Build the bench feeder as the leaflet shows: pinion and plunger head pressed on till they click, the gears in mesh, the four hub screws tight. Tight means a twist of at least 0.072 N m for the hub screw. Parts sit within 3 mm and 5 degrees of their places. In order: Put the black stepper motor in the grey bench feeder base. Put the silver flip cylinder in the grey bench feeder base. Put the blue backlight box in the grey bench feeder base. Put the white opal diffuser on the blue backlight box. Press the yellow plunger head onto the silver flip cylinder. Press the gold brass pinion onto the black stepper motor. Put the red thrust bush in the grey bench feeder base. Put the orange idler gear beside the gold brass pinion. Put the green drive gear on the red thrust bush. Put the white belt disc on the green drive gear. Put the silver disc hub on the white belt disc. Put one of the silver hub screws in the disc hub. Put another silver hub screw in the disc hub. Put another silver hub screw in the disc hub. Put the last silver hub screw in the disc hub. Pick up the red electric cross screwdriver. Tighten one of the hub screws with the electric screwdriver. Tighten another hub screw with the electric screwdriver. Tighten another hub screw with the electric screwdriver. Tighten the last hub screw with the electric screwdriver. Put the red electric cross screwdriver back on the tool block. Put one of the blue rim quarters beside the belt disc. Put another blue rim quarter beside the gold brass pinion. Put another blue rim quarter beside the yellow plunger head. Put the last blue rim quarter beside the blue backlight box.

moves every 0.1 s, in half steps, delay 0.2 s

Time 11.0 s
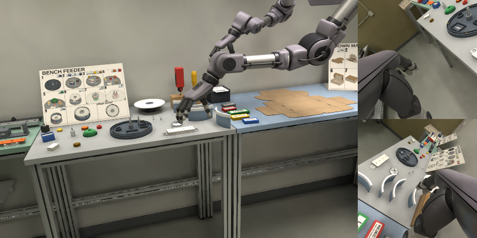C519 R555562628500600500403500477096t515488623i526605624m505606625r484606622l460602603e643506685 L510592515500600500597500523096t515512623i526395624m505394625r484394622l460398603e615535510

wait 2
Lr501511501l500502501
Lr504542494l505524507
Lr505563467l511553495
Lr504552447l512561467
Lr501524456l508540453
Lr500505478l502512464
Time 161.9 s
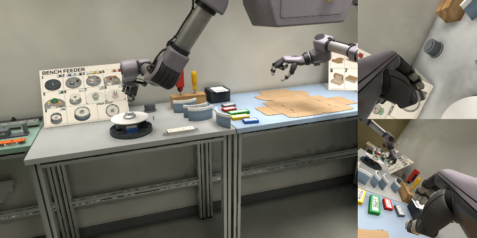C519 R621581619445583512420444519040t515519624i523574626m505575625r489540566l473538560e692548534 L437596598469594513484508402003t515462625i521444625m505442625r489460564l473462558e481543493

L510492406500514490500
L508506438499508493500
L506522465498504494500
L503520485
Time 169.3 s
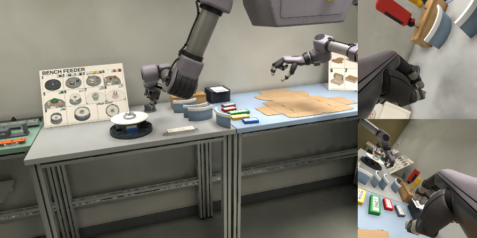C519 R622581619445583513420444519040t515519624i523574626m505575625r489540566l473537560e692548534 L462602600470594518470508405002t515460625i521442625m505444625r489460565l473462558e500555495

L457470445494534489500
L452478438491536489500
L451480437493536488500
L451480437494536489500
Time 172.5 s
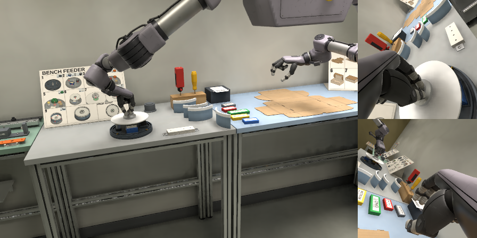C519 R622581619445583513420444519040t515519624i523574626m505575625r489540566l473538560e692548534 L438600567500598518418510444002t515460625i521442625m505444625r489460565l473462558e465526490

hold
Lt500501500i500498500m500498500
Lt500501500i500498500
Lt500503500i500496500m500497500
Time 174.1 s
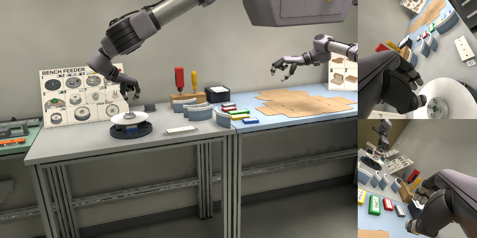C519 R621581619445583513420444519040t515519624i523574626m505575625r489540566l473538560e692548534 L446586570504598520419515444019t515470624i522436625m505436625r489460566l473462559e459514484

L587496534508500484500t500505500i500495500m500495500
L589496533508500484500t500502500i500499500m500499500
L586494532507500482500t500504500i500496500m500496500
L589494533507500482500t500501500i500499500m500499500
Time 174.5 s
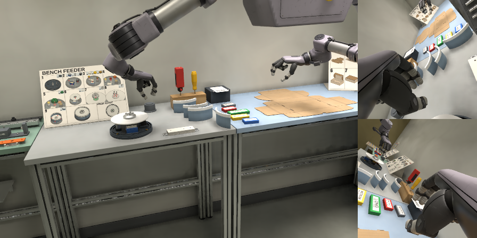C519 R622581619445583513419444519040t515519624i523574626m505575625r489540566l473538560e692548534 L468584577517595525422528444027t515474624i522432625m505432625r489460566l473462559e463519482

L590496534507498482500t500505500i500495500m500495500
L590496534507498482500t500505500i500495500m500495500
L593494535507500482500
L595494535507500482500
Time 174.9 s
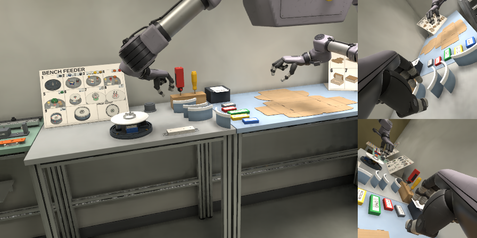C519 R622581619445583513419444519040t515519624i523574626m505575625r489540566l473538560e692548534 L485583584528592529426539445033t515477624i523429625m505429625r489460566l473462559e468527482

L589496533508498484500
L582496530506498485500
L561496523506500488500
L543496517504500492500
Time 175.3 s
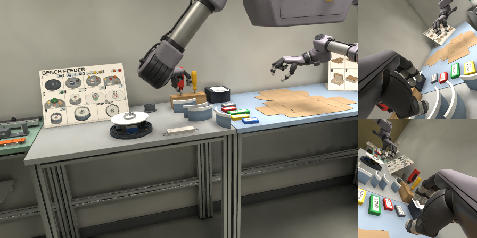C519 R622581619445583513419444519040t515519624i523574626m505575625r489540566l473537560e692548534 L506582591539586533433551447039t515480624i523426625m505426625r489460566l473462559e480541485

L523498507501500494500
hold
L500500500
hold
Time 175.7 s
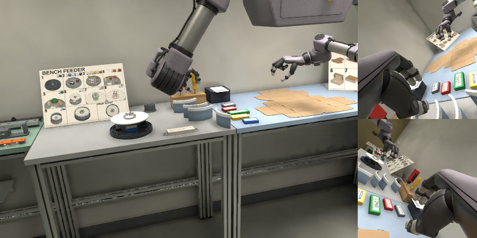C519 R622581619445583513419444519040t515519624i523574626m505575625r489540566l473538560e692548534 L514581594544583535436556448039t514480624i523426625m505426625r489460566l473462559e489548487

B500501501
B499505507
B496514518
B494524532
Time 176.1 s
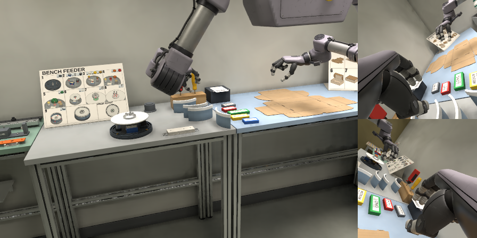C519 R620581619445583512419444518040t515519624i523574626m505575625r489540566l473538560e691548535 L513581593543583535436556447039t515480624i523426625m505426625r489460566l473462559e488548486

B491533545
B489540555
B486547563
L499502498 B485552570
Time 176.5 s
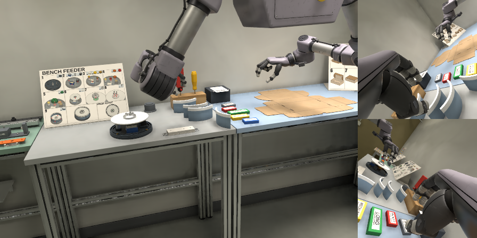C519 R593581615444583505418444508040t515519624i523574626m505575625r489540566l473537560e674548540 L490581576539583540443556440039t514480624i523425625m505426625r489460566l473462559e479548466

B484554575
B483554575
B483554574
B484551570
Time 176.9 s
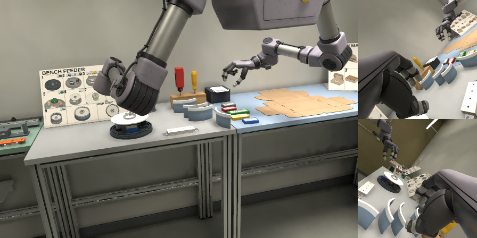C519 R548581599444583493418444489040t515519624i523574626m505575625r489540566l473537560e643548544 L456581539529583548458556429039t514480624i523426625m505426625r489460566l473462559e469548430

B486546564
B489540556
B492532544
B494524532
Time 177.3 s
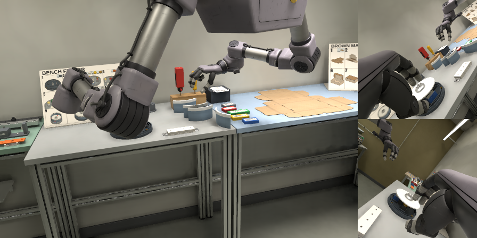C519 R515581579446583483421444475040t515519624i523574626m505575625r489540566l473538560e621548543 L435581503520583552471556422040t514480624i523426625m505426625r489460566l473462559e467548402

B496513518
hold
hold
hold
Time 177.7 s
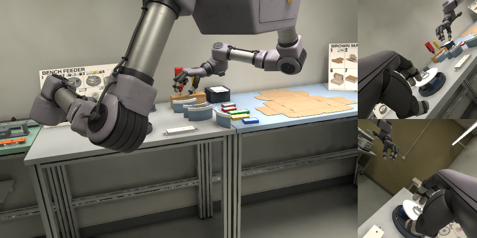C519 R500581568448583478424444469040t515519624i523574626m505575625r489540566l473538560e607548540 L427581485515583554478556420040t514480624i523426625m505426625r489460566l473462559e468548384

hold
hold
hold
R498490527498516494500
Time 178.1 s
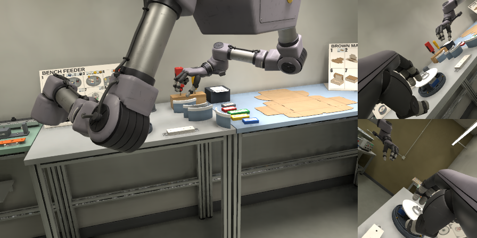C519 R501581569448583479424444469040t515519624i523574626m505575625r489540566l473538560e607548540 L427581486515583554478556420040t514480624i523426625m505426625r489460566l473462559e468548385

R496482554494532489500t500499500i500501500m500501500
R496476569492540486500t500498500i500503500m500502500
R495476575492544483500t500499500i500501500m500501500
R493474576492546483500t500497500i500503500m500503500
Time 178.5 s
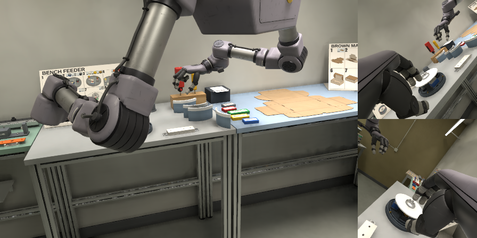C519 R501578578450586485415449486042t515519624i523575626m505575625r489540566l473537560e608546542 L427581486515583554478556420040t514480624i523426625m505426625r489460566l473462559e468548385

R495472575493546485500t500499500i500501500m500501500
R494472578493548485500t500496500i500503500m500503500
R492474577493548485500t500499500i500501500m500501500
R492474577495548484500t500497500i500503500m500503500
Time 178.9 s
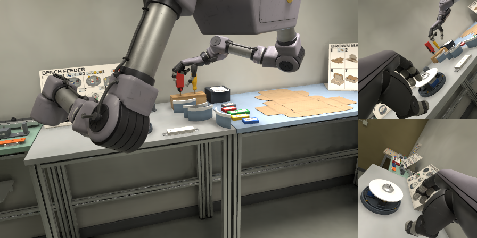C519 R500573595458591495411460519046t515517624i523577626m505578625r489540566l473538560e604547543 L427581486515583554478556420040t514480624i523426625m505426625r489460566l473462559e468548385

R493474576494546482500t500499500i500501500m500501500
R493474576492546483500t500496500i500503500m500503500
R493474576492546483500t500497500
R492474577494546482500
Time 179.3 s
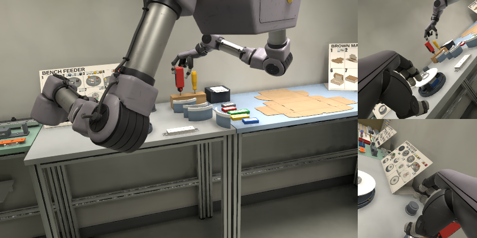C519 R499568610468595501417471547050t515514624i523579626m505580625r489540566l473538560e595550545 L427581486515583554478556420040t514480624i523426625m505426625r489460566l473462559e468548385

R491474580494548482500
R492474577494546482500
R493476576494546482500
R493474579494546482500
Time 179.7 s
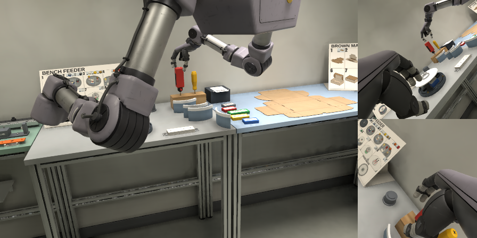C519 R498562629482598504438486577055t515512625i524581626m505582625r489540566l473538560e571549551 L427581486515583554478556420040t514480624i523426625m505426625r489460566l473462559e468548385

R492476577494546482500
R492482572494546482500
R493492563495542484500
R496512541497524490500
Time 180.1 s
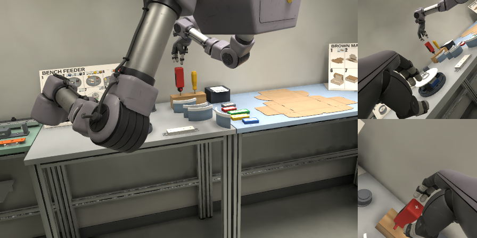C519 R498558646495600501467497594055t515512625i524581626m505582625r489540566l473538560e551539559 L427581486515583554478556420040t514480624i523426625m505426625r489460566l473462559e468548385

R498526520
R499522506502502499500
hold
hold
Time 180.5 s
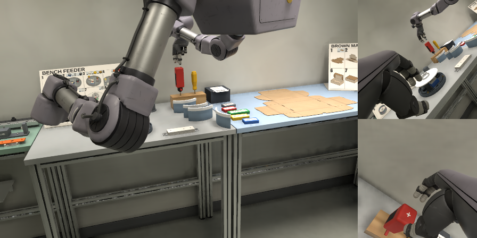C519 R497561651500600500477500597055t515512625i524581626m505582625r489540566l473538560e545535561 L428581486515583554478556420040t514480624i523426625m505426625r489460566l473462559e468548385

hold
hold
hold
R500520500
R501540502
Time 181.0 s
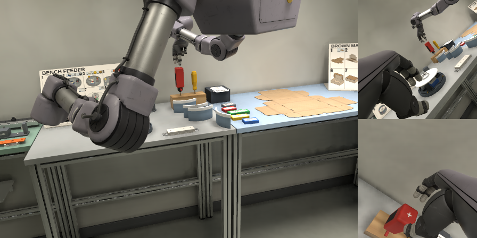C519 R497561652500600500478500597055t515512625i524581626m505582625r489540566l473537560e545535561 L427581486515583554478556420040t514480624i523426625m505426625r489460566l473462559e468548385

R502546499
R502544499t500502500i500498500m500498500
R500540500t500504500m500499500
R500534500t501512499i500495499m500495499r500500498l500500498
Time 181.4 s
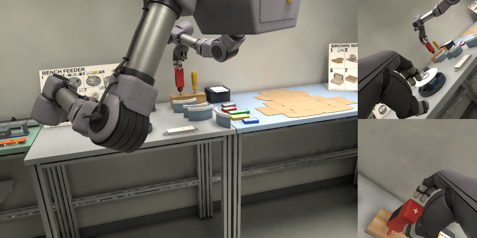C519 R497570652500600500477500597054t515512624i524581626m505581625r489540566l473538560e545537559 L427581486515583554478556420040t514480624i523426625m505426625r489460566l473462559e468548385

R500520500t500502500i500498500m500498500r500500499l500500499
Rt500503500i500495500m500495500r500500501l500500501
Rt500497500i500496500m500496500r500500501l500500501
Ri500495500m500496500
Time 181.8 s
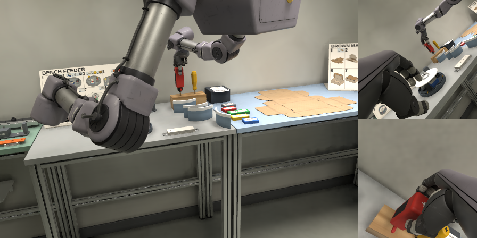C519 R497575652500600500478500597044t515518624i523577626m505578625r489540565l473537559e545537559 L427581486515583554478556420040t514480624i523426625m505426625r489460566l473462559e468548385

Ri499495500m500496500
Ri500495500m500496500
Ri500499500m500496500
Ri500501500m500496500
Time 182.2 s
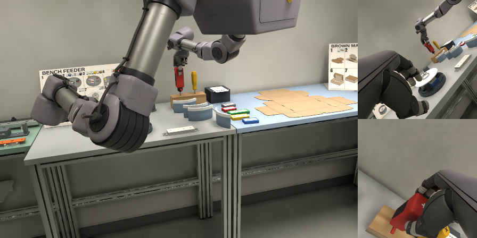C519 R497575652500600500478500597041t515517624i523572626m505573625r489540566l473538559e545537559 L427581486515583554478556420040t514480624i523426625m505426625r489460566l473462559e468548385

Rt500502500i500498500m500500501
Rt501518497i499490498m500493498r500500498l500500499
Rt503533492i499483496m500486495r500500497l500500497
R500496500t504541486i498479493m500481492 L500502503499498496500m500501500
R500472500r500500497 L498508517492488481500t501499500i500501500
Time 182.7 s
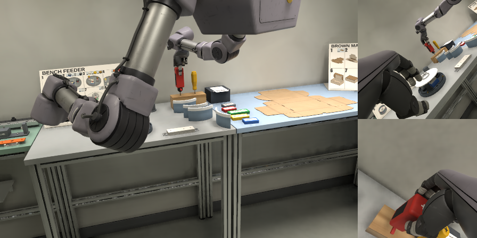C519 R497575652500600500477499597037t515518624i523570626m505570625r489540565l473538559e545537559 L427581486515583554478556420040t514480624i523426625m505426625r489460566l473462559e468548385

R500444503t504541485i498477492m500479491r500500497l500500498 L496514534486476465500i500502500m500502500
R499420506l500500498 L496516544483470455500t501497500
R500408503r500500497l500500498 L496518544482468451500t500491499i500504499m500504499r500500498l500500499
R499408498i498477493l500500498 L495518542482468453500t500498500i500502500m500501500r500500501l500500501
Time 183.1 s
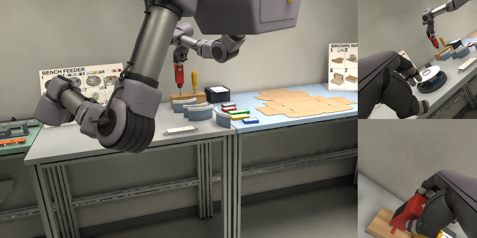C519 R497568651500600500478499597036t514519624i523570625m505570625r489540561l473538556e545537559 L427583491525583550498552415038t515480624i523427625m505427625r489460566l473462559e470551390

R495414494500498500500 L495520542482468453500t500496499i500503499m500504499r500500499l500500499
R484432482500488500500t506541485r500501498l500501498 L495520542482468453500t500502501i500500501m500501501r500500501l500500501
R473456468499476498500 L493520541482470453500t500499500m500501500
R465478451499464498500 L495520539482468453500t500491499i500504500m500504499r500500499l500500499
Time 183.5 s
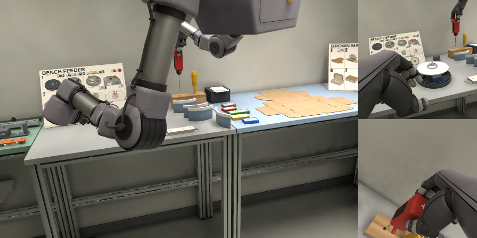C519 R496548650499600501474499597036t514519624i522569626m505570625r489540559l473538553e543532563 L427588501545576547539530413029t515475624i523430625m505431625r489460565l473462559e476558406

R459492443500458500500r500501498l500501499 L496520541482468453500t500499500i500502500m500502500r500500501l500500499
R454500437500454500500 L499522541482468453500t500498500i500503500m500502500r500499500
R450502435498452501500 L495522542482468453500t500496499i500504499m500504499r500500498l500500498
R450504435498452501500r500501499l500501499 L496522541480468452500t500501501i500501500m500501500r500500501l500500501
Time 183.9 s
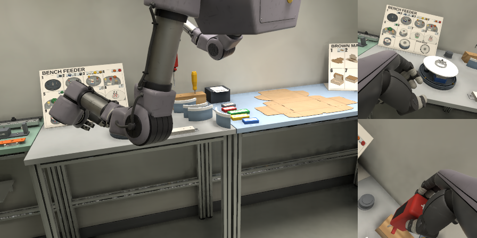C519 R487545638500600501447499585035t514519624i522569626m505570625r488542556l473539552e541535559 L427592510559564549564499423024t515472624i522432625m505433625r489460566l473462559e479560419

R453504436500452500500 L496520541482468453500t500496499i500503499m500502499r500500499l500500501
R451504434499452498500 L498522540482468453500t500503501i500500501m500499501r500500502
R451504437497454500500 L498522540482470453500t500498500i500501500m500501500r500500501
R450502435498454501500 L498522540480468452500t501493498i500503499m500503499r500500498l500500498
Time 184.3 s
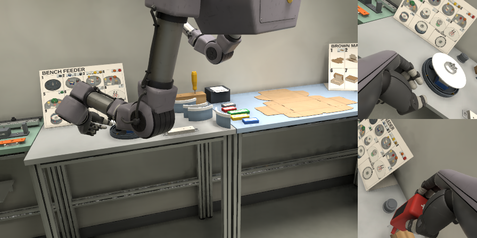C519 R478546625500600501423499564035t514519624i522569626m505570625r488543555l472540551e539537555 L426596518567550555573469440020t515470624i522435625m505435624r489460565l473462559e480560428

R451502437498454501500 L498520540482468453500t500502501i500500499m500500501r500501500l500500501
R453504436498454501500 L499520538482468453500i500499501m500499501r500500501l500500501
R451502437498454501500 L499520538482470453500i500498501r500500502
R450502435500452500500 L501522540480470452500
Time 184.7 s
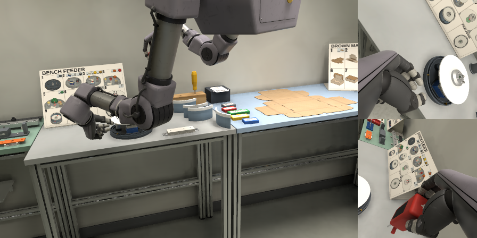C519 R466548610500600500404500529035t514519624i522569626m505570625r488543555l472540551e532538549 L426600528567532567565432467019t515470624i522435625m505436625r489460566l473463559e478558441

R451504437500454500500 L499522538482468453500
R453504436499456498500 L499520538482468453500
R453502436499454498500 L501520540480468452500
R450502435498452501500 L501518540480468452500
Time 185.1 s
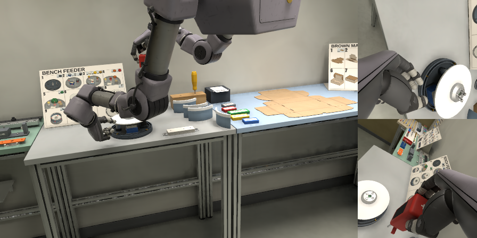C519 R456549597500600501400500498035t514519624i522569626m505570625r488543555l472540551e526536545 L426604536561520577544411488022t515472625i522435625m505435625r489460566l473462560e476555448

R450502435498452501500 L505516542481470456500
R453504436500454500500 L510514545487478467500
R456502440500458500500 L515508552492488481500
R468512456500470500500 L520504548495494491500
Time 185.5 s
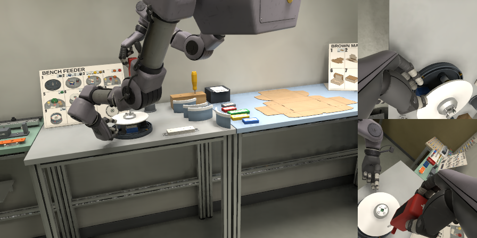C519 R445550583500600500407500463035t514519624i522569626m505570625r488543555l472540551e518531540 L427608545547513587512401508022t515472625i522435625m505435625r489460566l473462560e471550457

R482520476500482500500 L518500539
R491514489 L512502521
R498502497498498501500t507541485m500480492 L502500506
hold
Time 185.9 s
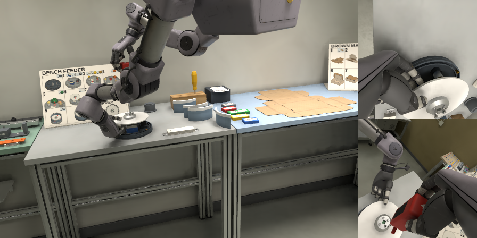C519 R439553575500600500417500445035t514519624i522569626m505570625r488543555l472540551e512527537 L430609554545512589505401511022t515472625i522435625m505435625r489460566l473462560e469544465

hold
hold
hold
R498498501
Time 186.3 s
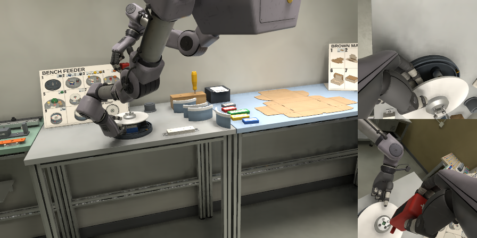C519 R439553574500600500417500445035t517519625i522569626m505569625r488543555l472540551e512527537 L430609555545512589505401511022t515472625i522435625m505435625r489460566l473462560e469544466

R500496503
R500496503t503541484
hold
hold
hold
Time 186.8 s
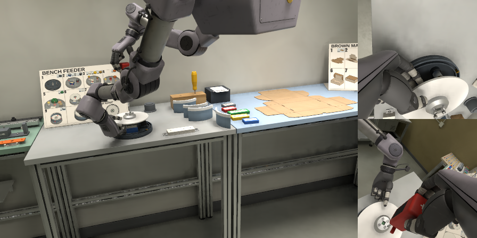C519 R439553575500600500417500445035t517519625i522569626m505569625r488543555l472540551e512527537 L430609555545512589505401511022t515472625i522435625m505435625r489460566l473462560e469544466

L500500503t500495500i500503500m500504500
L501500504t500493500i500505500m500505500
Lm500506500
Lt500494500i500505500m500506500
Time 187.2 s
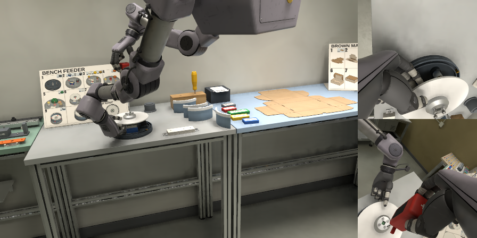C519 R439553575500600500417500445035t516519624i522569626m505569625r488543555l472540551e512527537 L430609555545512589505401511021t515471625i522435625m505436626r489460566l473462560e469544466

Lt500494500i500505500m500506500
Lt500494500i500505500m500506500
Lt500494500i499505500m500506500
Lt500500499i499505500m500503499
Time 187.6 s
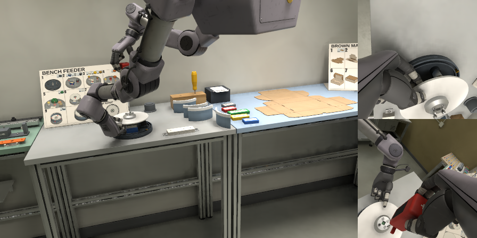C519 R439553575500600500417500445035t516519624i522569626m505569625r488543555l472540551e512527537 L431609555545512589505401511006t515463625i521441625m505443626r489460566l473462560e469544466

R502498499 Lt500498499
R506500498 Lt501488496i500503498m500505497r500500499l500500499
R508504497 Lt502479493i500506497m500508496r500500497l500500497
R503504498 Lt503474490i499509496m500511495
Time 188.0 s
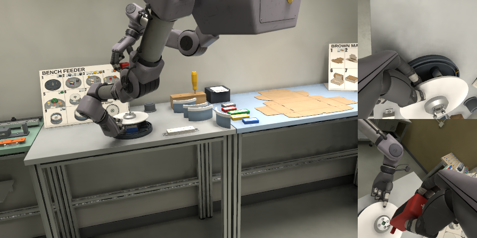C519 R439553575500600500417500445035t516519624i522569626m505569625r488543555l472540551e512527537 L431609555545512589505401511002t515463625i521446626m505446626r489460566l473462560e469544466

R500506500 Lt503476490i499510496m500511494r500500497
R498508501 Lt503478491m500512494r500500497l500500498
R500510500 Lr500500497l500500498
R502512499 Lr500500497l500500498
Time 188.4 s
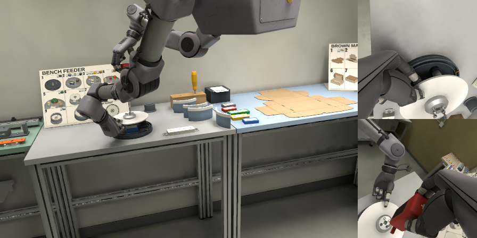C519 R440555574500600500417500445035t516519624i522569626m505569625r488543555l472540551e513528537 L431609555545512589505401511000t515459625i521446625m505446626r489460563l473462557e469544466

R502514499 Lr500500497l500500498
hold
R503514498 Lr500499497l500499498
hold
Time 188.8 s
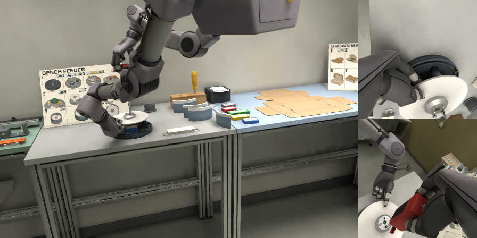C519 R440555575499600500417499445035t515519624i522569626m505569625r488543555l472540551e513528537 L430609555545512589505401511000t515459625i521446625m505446626r489460560l473462555e469543466

hold
Lr500499499l500499498
R503514498
hold
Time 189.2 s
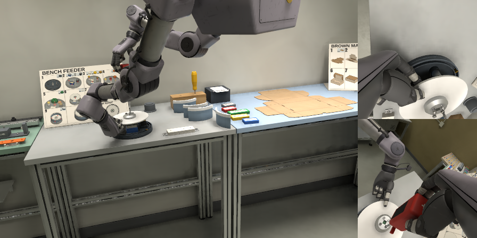C519 R440555575499600500417500445035t515519624i522569626m505569625r488543555l472540551e513529537 L430609555545512589505401511000t515459625i521446625m505446626r488459557l473461553e469544466

R503514498
hold
hold
hold
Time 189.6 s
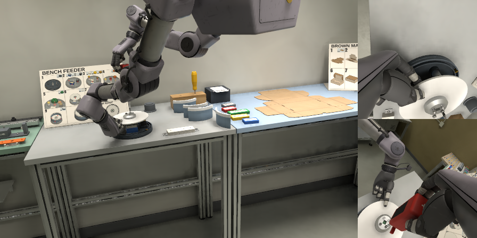C519 R440555575499600500417500445035t515519624i522569626m505569625r488543555l472540551e513528537 L430609555545512589506401511000t515459625i521446625m505446626r488458556l472461551e469544466

hold
hold
hold
hold
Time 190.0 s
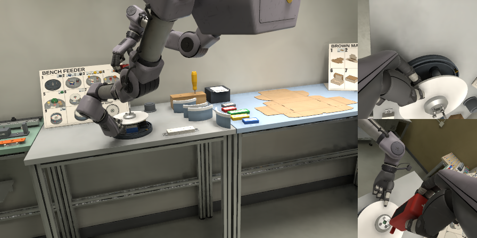C519 R440555575499600500417500445035t515519624i522569626m505569625r488543555l472540551e513529537 L430609555545512589505401511000t515459625i521446625m505446626r488458556l472461551e469544466

hold
hold
hold
hold
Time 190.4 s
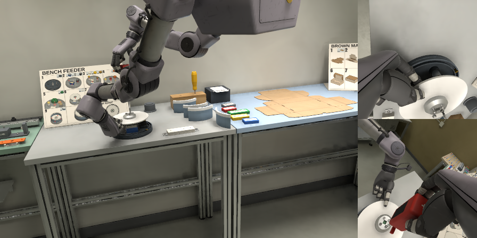C519 R440555575499600500417500445035t515519624i522569626m505569625r488543555l472540551e513529537 L430609555545512589506401511000t514459625i521446625m505446626r488458556l472461551e469544466

hold
R503510498
hold
Rt503541485
